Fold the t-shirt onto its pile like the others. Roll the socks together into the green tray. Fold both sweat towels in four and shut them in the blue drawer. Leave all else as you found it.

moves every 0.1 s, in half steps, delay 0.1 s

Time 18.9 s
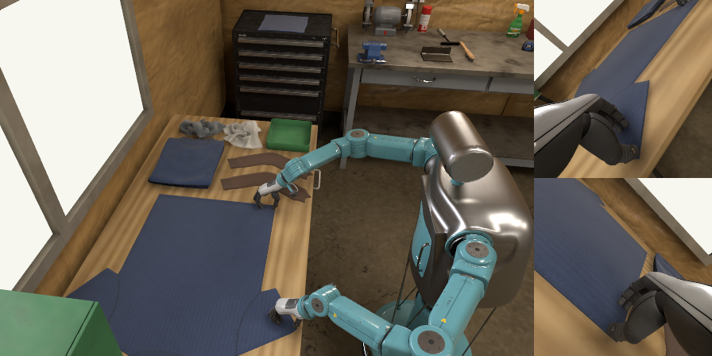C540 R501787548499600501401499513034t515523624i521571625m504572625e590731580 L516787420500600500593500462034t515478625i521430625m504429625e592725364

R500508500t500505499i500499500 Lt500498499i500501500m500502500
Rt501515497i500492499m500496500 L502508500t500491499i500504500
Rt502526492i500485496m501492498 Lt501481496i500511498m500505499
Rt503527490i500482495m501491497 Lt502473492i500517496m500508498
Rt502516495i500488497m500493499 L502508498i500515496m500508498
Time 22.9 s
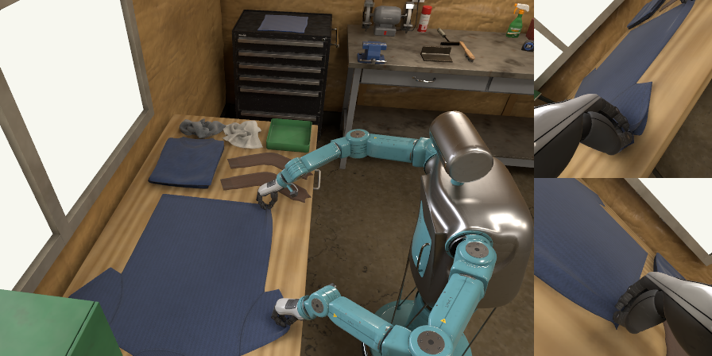C540 R501787548499600500401499513000t516543622i521556624m504555623e590732580 L516787420499600500593501463000t516454621i524443624m505446623e592725364

Rt504530483i499479490 Li495519491
R500510502i501478490 Lt504472484i496520491
Rt505531482
Li497521490m502508496
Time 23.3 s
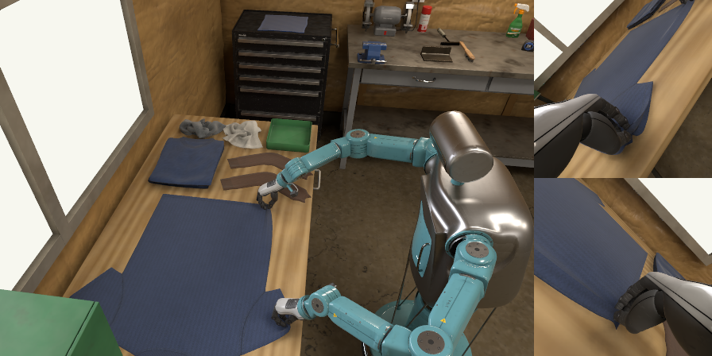C540 R501787548499600500401499513000t516543622i521556624m504554623e590732580 L516787420499600500593501462000t514453621i520443624m503446623e592725364

Ri498478489m500491496 Lm502509496
hold
Ri498478489 Li498522490m501511495
Lt505472484
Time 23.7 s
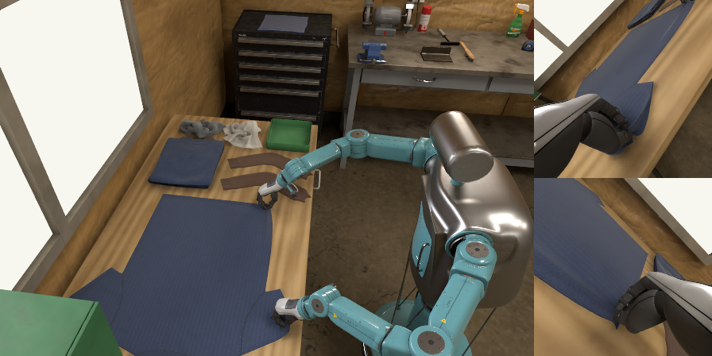C540 R501787548499600500401499513000t515544622i520556624m503553623e590732580 L516787420499600500593501462000t515453621i523443624m504444624e592725364

hold
R500510502t505531482
hold
Li497522489m500511494
hold
Rm502491496
Lt505472483
Rm501491496 L502510500
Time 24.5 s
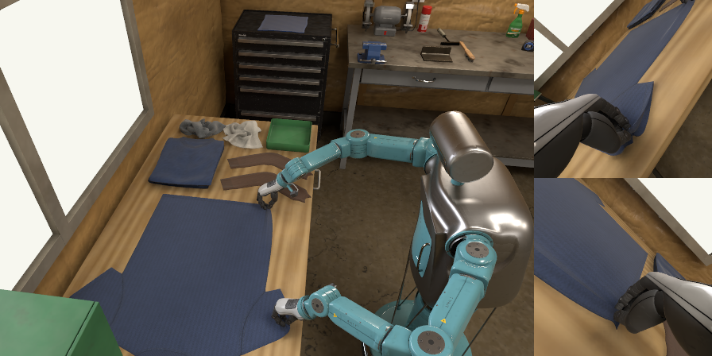C540 R501787548499600500401499513000t515544622i521556624m504553623e590732580 L516787420499600500593501463000t515453621i523444624m506444624e592725364

R502508502i499477489 L504508500
R504504500 L506504500
R508498500 L508496498
R512492500t505532482 L512490498
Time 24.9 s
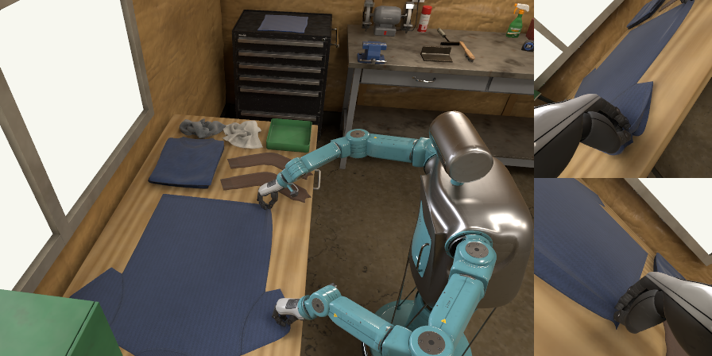C540 R501787548499600500401499513000t515543622i520556624m504553623e590731581 L516787420500600500593500462000t515453621i523444624m506444624e593725364

R516486499 L518484497
R520484497m501491495 L522482497
R524488497i499476488m501490495 L524486495
R528494497 L526492495
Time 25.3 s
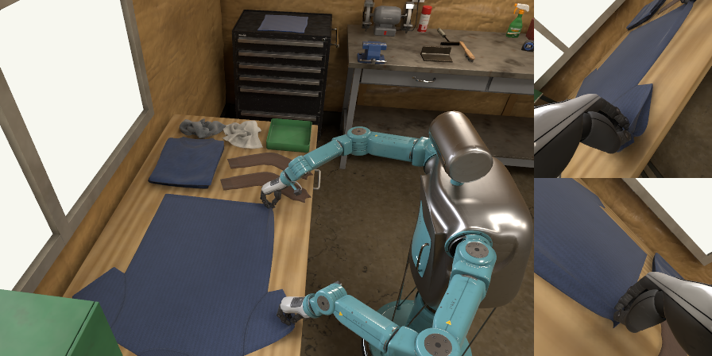C540 R505784548499600501401499513000t515544622i520556625m504553624e591730583 L520784419500600500593500462000t515453621i523444624m506444624e595724362

R530498497 L530494497
R534498497 L534494497
R538496496t504532481 L538494494
R540496494 L540496492
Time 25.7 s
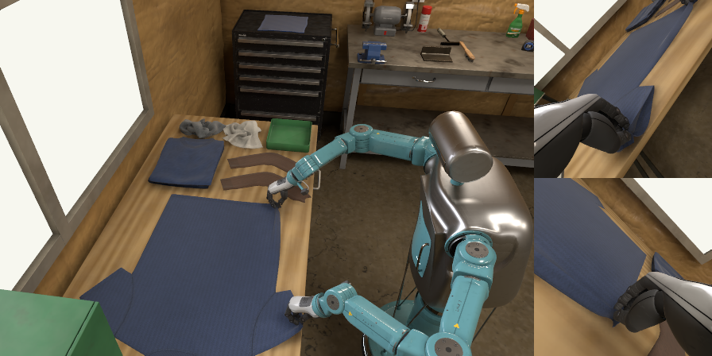C540 R512783547499600501401499513000t516544622i522556625m504553624e595730588 L527782419500600500593500462000t515453621i523444624m506444624e600723359

R544498494 L544496494m499512494
R546498494 L546496494
R550498492e519494523 L550496494
R554498492e521492525 L554498492
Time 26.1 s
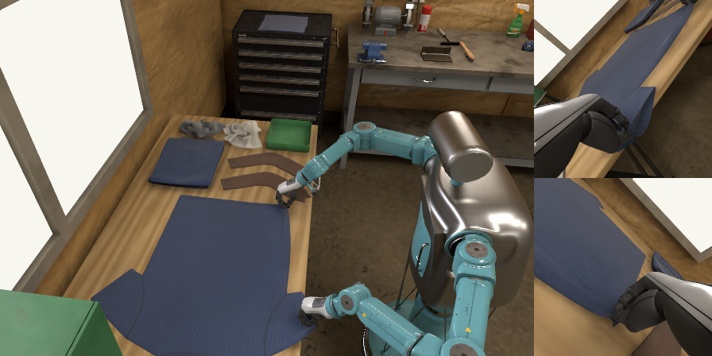C540 R521783546499600500401499513000t516544622i522556625m504553624e599731593 L536781417500600500593500463000t515453621i523444624m503445624e607722355

R556498492 L558498492
R560500494 L560498492
R564500491 L562498491
R564500491 L564500491
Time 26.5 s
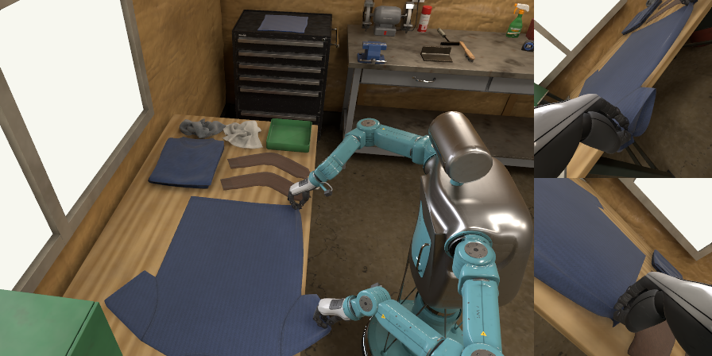C540 R533782544499600500401499513000t516544622i522556625m504553624e603730598 L548781415500600500593500463000t515453621i523444624m503445624e616721351

R560500492 L560500492
R552500494500500498500 L552500494
R536500495 L536500495
R522500497 L522500497
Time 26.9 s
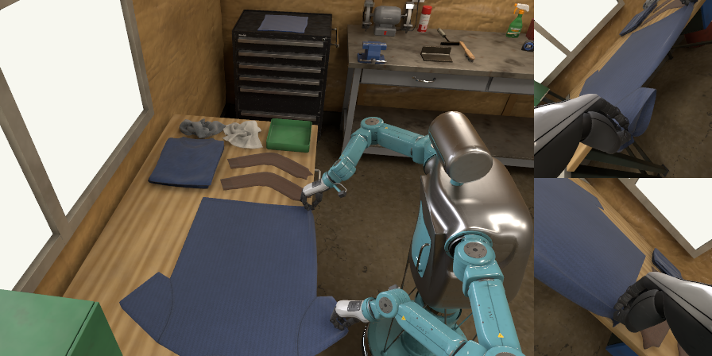C540 R545782543499600500401499513000t516544622i522556625m504553624e608731602 L560781414500600500593500463000t515453621i523444624m503445624e627719349

L510500498
hold
hold
hold
hold
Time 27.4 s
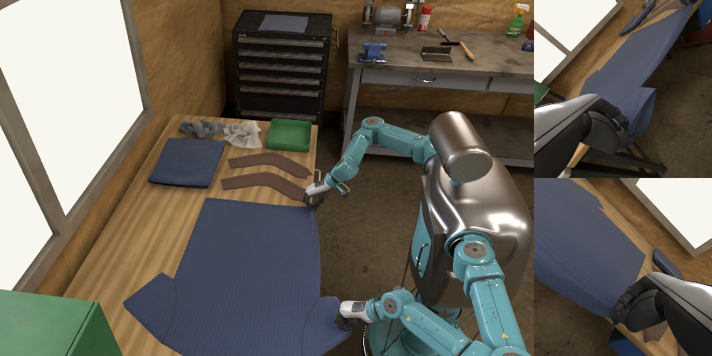C540 R547782542500600500401500513000t516544622i522556625m504553624e609731603 L562781413500600500593500462000t515453621i523444624m503445624e630719348

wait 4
L498494500
R500496500 L494486500
R496492500 L488472502
R494488500e496488500 L482460503
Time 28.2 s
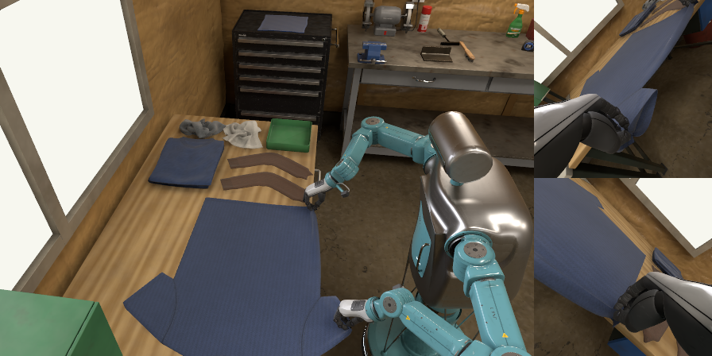C540 R547782542500600500401500513000t516544622i522556625m504553624e609731603 L561778414500600500593500462000t515453621i523444624m503445624e630719348

R492486500e496486500 L474452503
R492486502 L470448503
R490484502 L466446505
R488486502 L464448505
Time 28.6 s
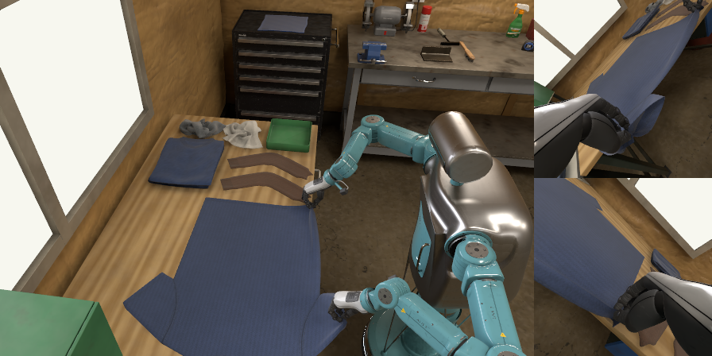C540 R545779542500600500401500513000t516544622i522556625m504553624e608728602 L556768414500600500593500462000t515453621i523444624m503445624e626718349

R488486502 L462454506
R488488502 L462458504
R488488502 L460462506
R486490501 L458466506
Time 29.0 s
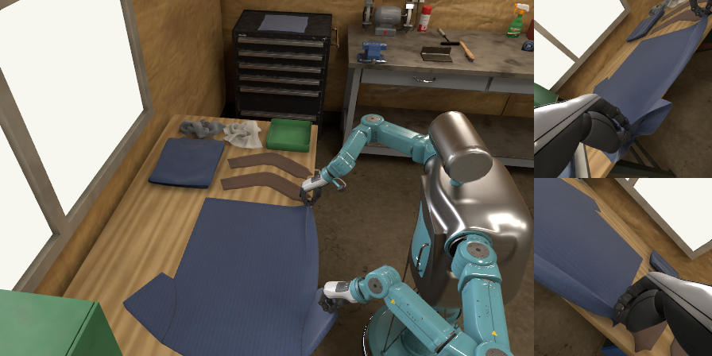C540 R543776543500600500401500513000t516544622i522556625m504553624e608727602 L548759415500600500593500462000t515453621i523444624m503445624e618718351

R486490501 L456468506e459490514
R484490503500500498500 L452470506500498500500
R484490503 L450472508498496498500
R482492503498500496500 L448474508
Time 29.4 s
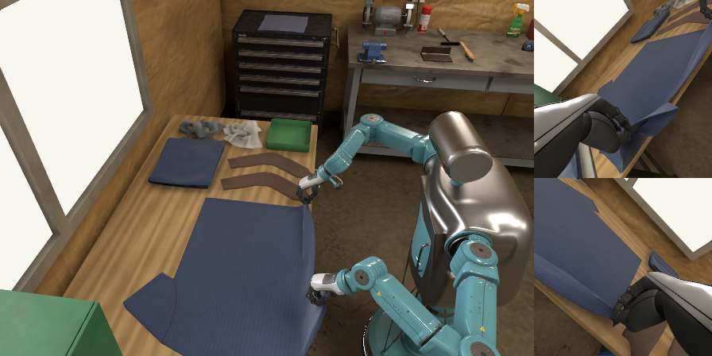C540 R540774543501600500401500513000t516544622i522556625m504553624e606726601 L538752417501600500593499463000t515453621i523444624m503445624e610717354

R482492503498500494500 L444474508498496498500
R480492503 L442476508498496496500
R478492501500500496500 L440480508498496494500
R478494503500500494500 L440482508498494496500
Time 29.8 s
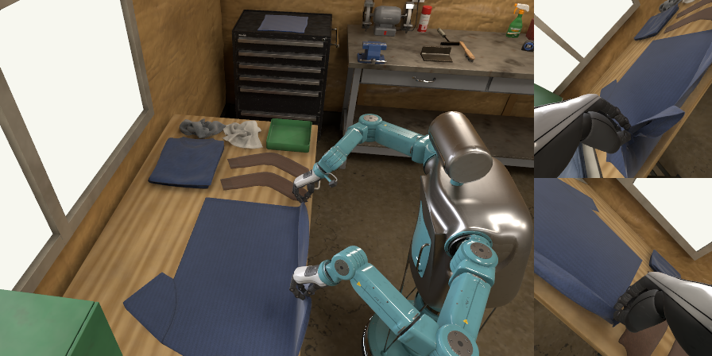C540 R536772544504600499401504513000t516544622i522556625m504553624e604725599 L527747418504600498594496466000t515453621i523444624m503445624e599715359

R480494503500500494500 L442486508498494496500
R484496503500500494500 L450490508498496496500t505472483
R488498502 L464494505500496498500
R492498502 L478496503e485492515
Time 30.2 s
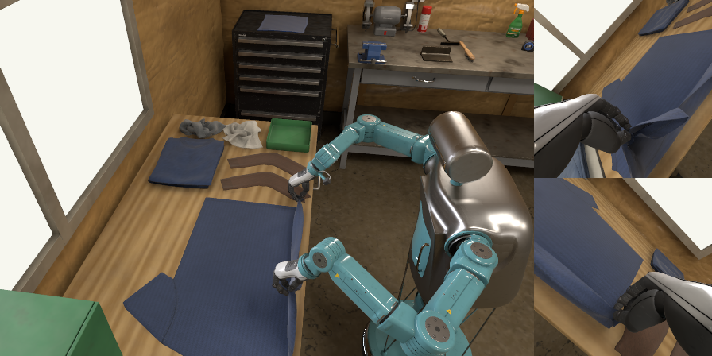C540 R532771544508600499401508513000t516544622i522556625m504553624e602724597 L515744420508600498595492469000t515453621i523444624m503445624e589713367

L490498500e494490506
hold
R500502500
hold
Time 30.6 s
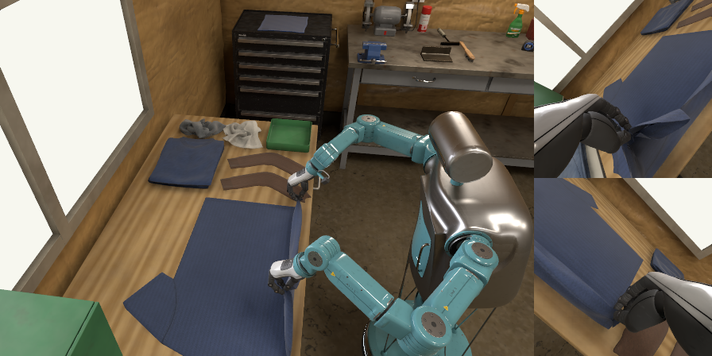C540 R531771544508600499401508513000t516544622i522556625m504553624e601724596 L513744420508600498595492470000t515453621i523444624m503445624e587712369

R500500500500500498500
hold
hold
R500500500 L500500500500500498500
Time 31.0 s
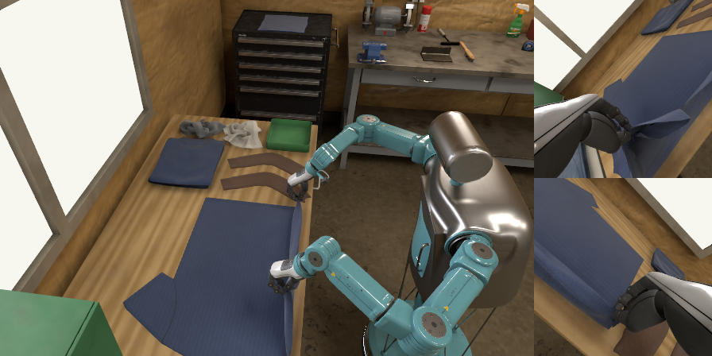C540 R531771544509600499401509513000t516544622i522556625m504553624e601724596 L513744420507600498595492470000t515453621i523444624m503445624e587712369

hold
hold
R504500500 L502500500 B501500500
R508500498 L508500498 B503500500
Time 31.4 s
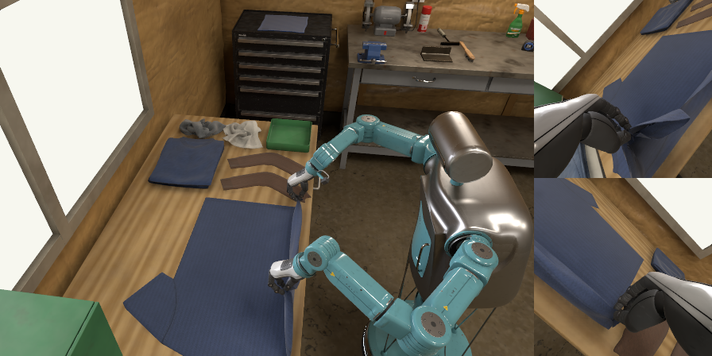C540 R531771544509600499401509513000t516544622i522556625m504553624e601724596 L513744420508600498595491470000t515453621i523444624m503445624e587712369

R510500498 L512500498 B506500500
R514500497 L514500497 B508500500
R518502497 L518500497 B509500499
R522502497 L522500495 B511500499
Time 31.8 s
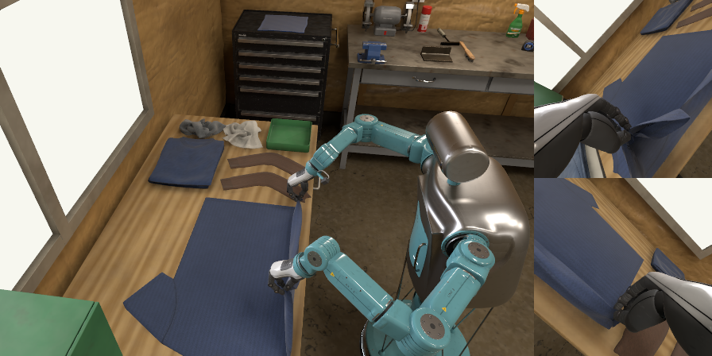C540 R531771544509600499401509513000t516544622i522556625m504553624e599724597 L513744420508600498595491470000t515453621i523444624m503445624e586712368

R526500497e510494510 L526500495 B512500499
R526500495e511492512 L528500495 B513500500
R530500495 L530500495 B514500500
R532500495 L532500495 B515500499
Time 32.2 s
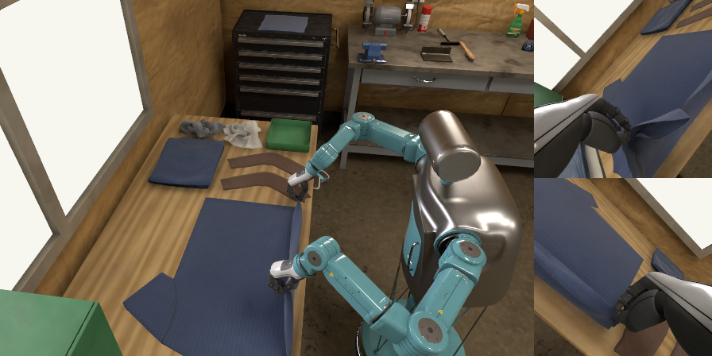C540 R531771544509600499401509513000t516544622i522556625m504553624e597724600 L514744420508600498595492470000t515453621i523444624m503445624e584712366

R532500495 L532500497 B516500499
R532500495 L534500494 B516500499
R530500495 L534500494 B516500500
R530500495 L532500495 B516500500
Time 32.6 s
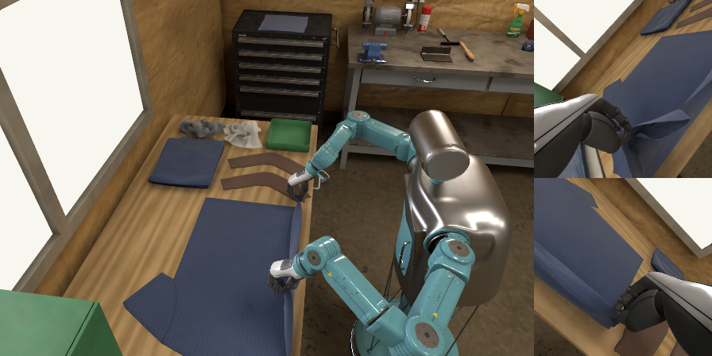C540 R532771545509600499401509514000t516544622i522556625m504553624e592724603 L513744420508600498595492469000t515453621i523444624m503445624e581713363

R530500495 L530500495 B515500499
R528500497 L528500495 B514500499
R526498497 L528500495 B512500499
R524500495 L524500497 B511500500
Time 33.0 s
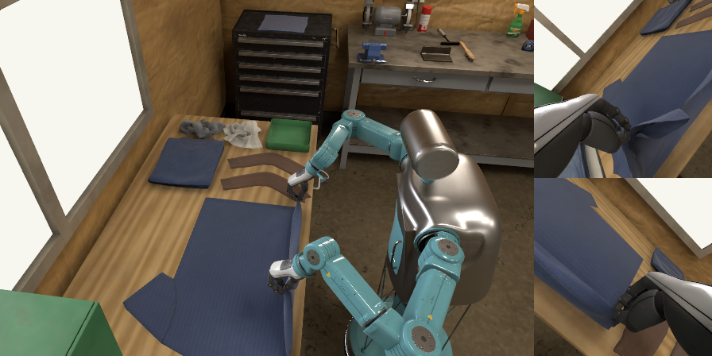C540 R531771545509600499401509514000t516544622i522556625m504553624e588724606 L513744420508600498595492469000t515453621i523444624m503445624e579714362

R520500495 L520500497 B510500500
R516500497 L516500497 B508500500
R512500499 L512500497 B506500500
R510500500 L510498498 B504500500
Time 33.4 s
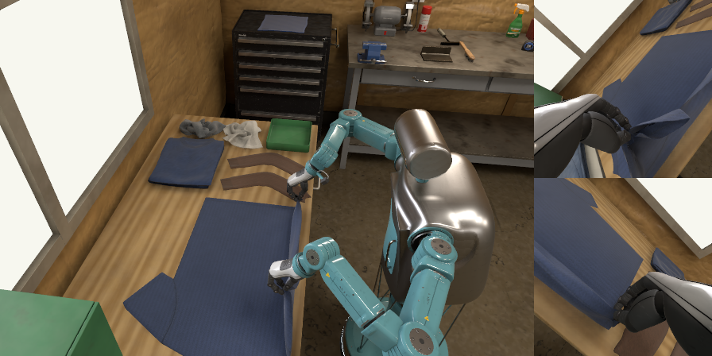C540 R531771544509600499401509514000t516544622i522556625m504553624e585724607 L513744420508600498595491469000t515453621i523444624m503445624e578714360

hold
L502500500
hold
hold
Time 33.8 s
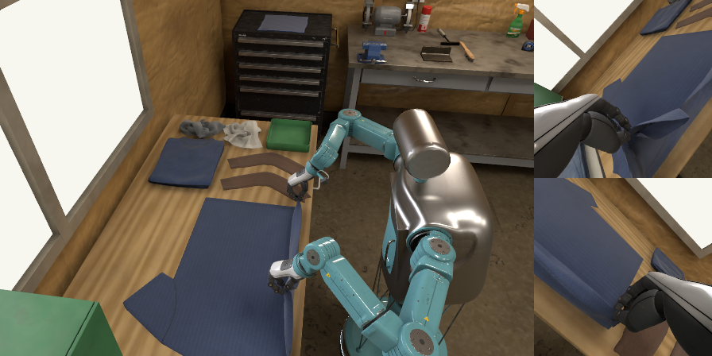C540 R531771544509600499401509514000t516544622i522556625m504553624e584724608 L514744420508600498595491469000t515453621i523444624m503445624e578714360

hold
hold
R498500500 L494500500
R496500500500500498500 L484500503500500498500
R492502502500500496500 L468504506498500496500
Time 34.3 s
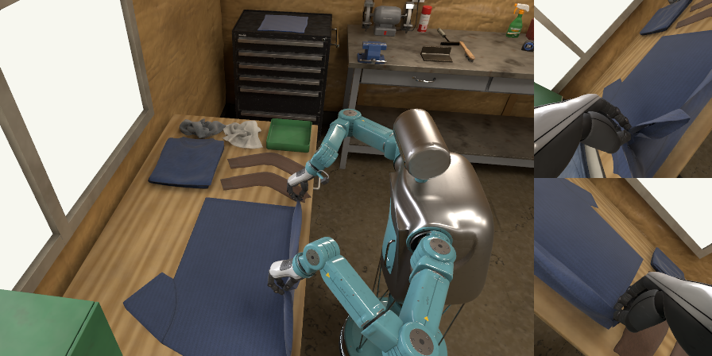C540 R531771544509600499401509514000t516544622i522556625m504553624e584724608 L513744420508600498595491469000t515453621i523444624m503445624e577714360

R488502503498500494500 L456508506498498494500
R484502503498500492500 L446510509498498494500
R482502503500500492500 L440514509498498492500
R482504503500500492500 L440518509498498492500
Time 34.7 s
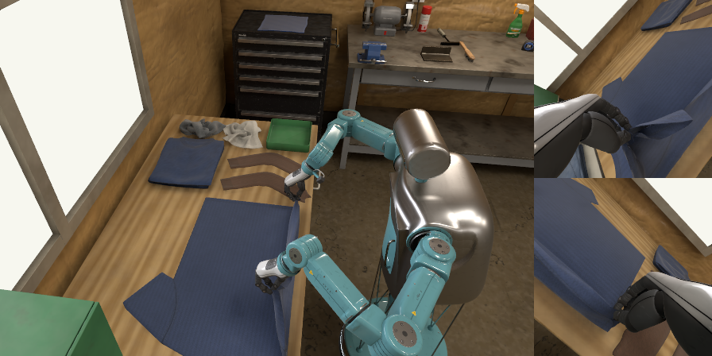C540 R529771545514599498402514514000t516544622i522556625m504553624e583724607 L503745422513599496595487470000t515453621i523444624m503445624e570714365

R482506503498500494500 L442520509498498494500
R484506503498500494500 L446522509498498494500
R486506503500500494500 L448524508496498494500
R486508503500500492500 L452528506496498494500
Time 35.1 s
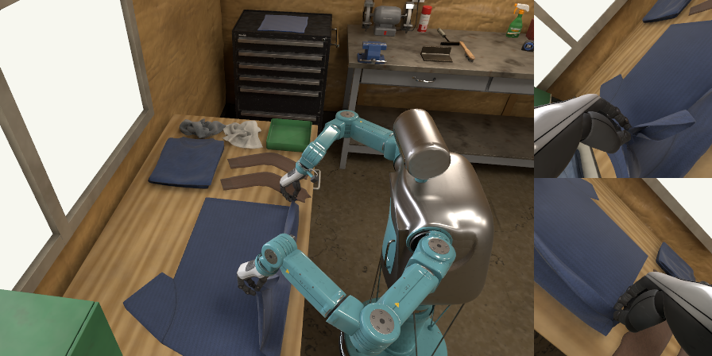C540 R525772546519598497403519514000t516544622i522556625m504553624e581724605 L492750424519598495594480472000t515452621i523444624m503445624e560714372

R486508503500500492500 L454528506498498494500e468500536
R486508503498500494500 L458528506498498494500e470500536
R486508501498500494500 L462530506498498496500e472504533
R488510503500500494500 L466536506498498496500
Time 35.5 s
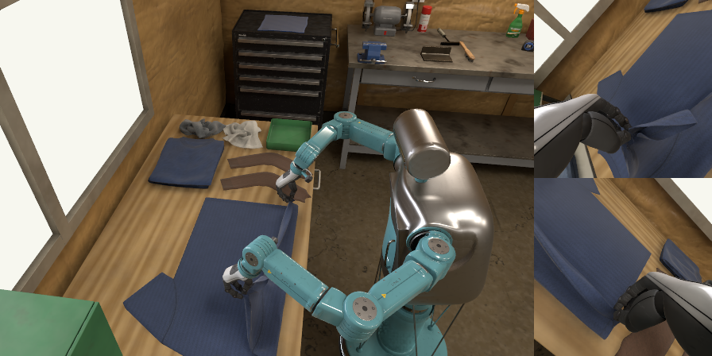C540 R523774546524597496404524513000t516544622i522556625m504553624e579725604 L482756425524597493593475474000t515452621i523444624m503445624e553715380

R488512503500500494500 L466540506498498494500
R490512502500500492500 L468544504498496494500
R490514502500500492500 L470550503498496494500
R490514502500500494500 L472554503498496494500
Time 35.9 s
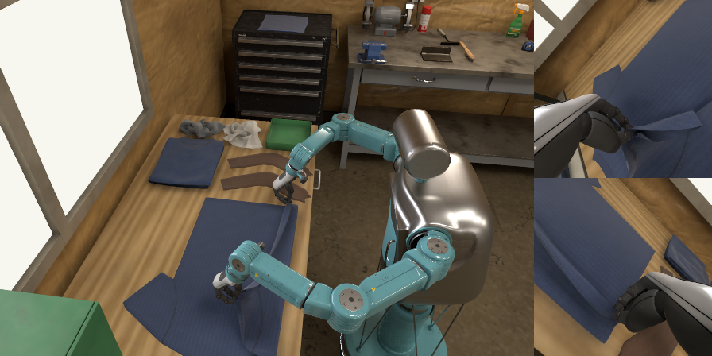C540 R520776546529596496405529513000t516544622i522556625m504553624e577726602 L476764426528596493593471476000t515452621i523444624m503445624e548717387

R490516502500500496500 L474556503
R492514502498500496500 L478552503500498496500
R494514500498500496500 L482546503500496496500
R494510500500500496500 L490534502
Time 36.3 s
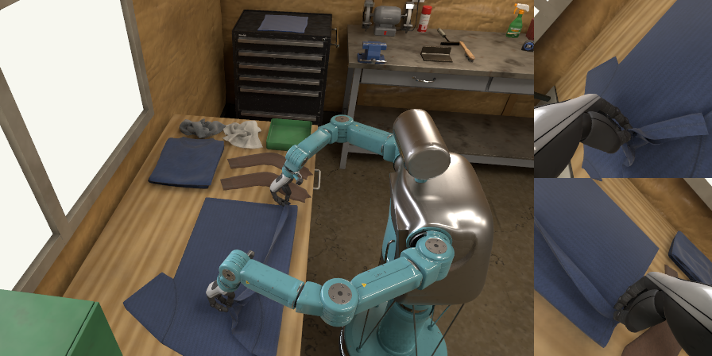C540 R519779547532594495406533513000t516544622i522556625m504553624e576727600 L471776426532594493592467478000t515452621i523444624m503445624e544722395

R496506500 L494522500
L498510500498500500500
hold
hold
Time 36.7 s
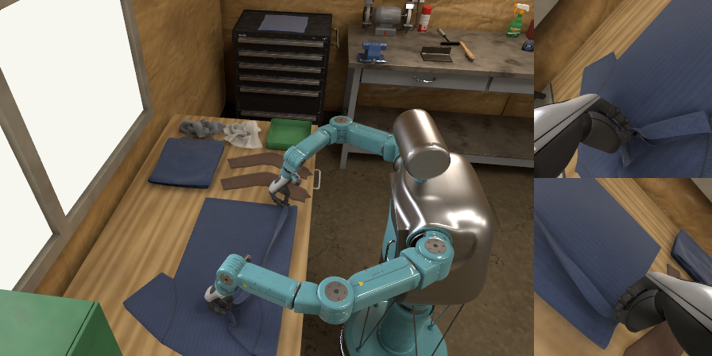C540 R518781547534594495407534513000t516544622i522556625m504553624e575728599 L470780427533594492592466479000t515452621i523444624m503445624e543725398

hold
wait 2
E501504
E505519
E510537
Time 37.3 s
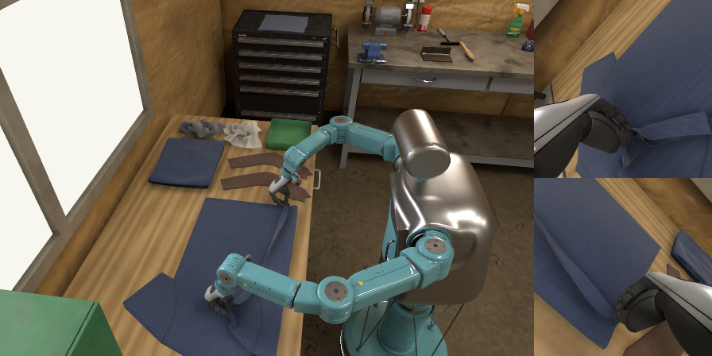C540 R518781547534594495407534513000t516544622i522556625m504553624e575728600 L470780427533594492592466479000t515452621i523444624m503445624e543724398

E512543
hold
hold
hold
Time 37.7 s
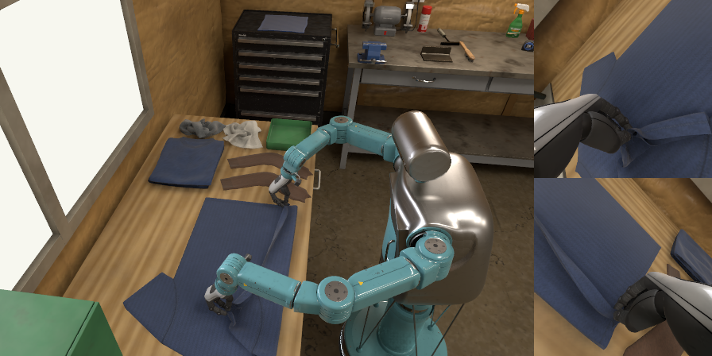C540 R518781547534594495407534513000t516544622i522556625m504553624e575728600 L470780427533594492592466479000t515452621i523444624m503445624e543724398

hold
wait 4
Rt504532482 L498500500502500502500t505472484i496521490
R500500500500500502500t503524488i498482492m500493497 Lt504480490i496516493m501508497
R500500500500500506500t500506498i499493498m500500499 L500500498502500504500t502498499i497506498m501501499
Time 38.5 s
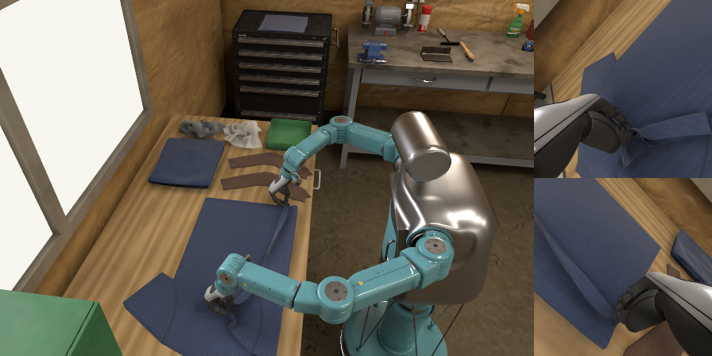C540 R518781547534594495407534513000t516544622i522556625m504553624e575728600 L470780427533594492592467479000t515452621i523444624m503445624e543724398

R500502500500500506500t499491501i499503500m500507501 L500500500502500506500t501512503i499497501m501495501
R500500500502500506500t499491502i499502500m500505502 L498500500502500506500t502513503i501498501m501496501
R498500500502500506500t499486502i499507500m500510502 L498502500502500506500t502518503i501494501m501492501
R498500500500500508500t500493501i500503500m500504501 L500502500500500508500t500508501i500497500m500497500
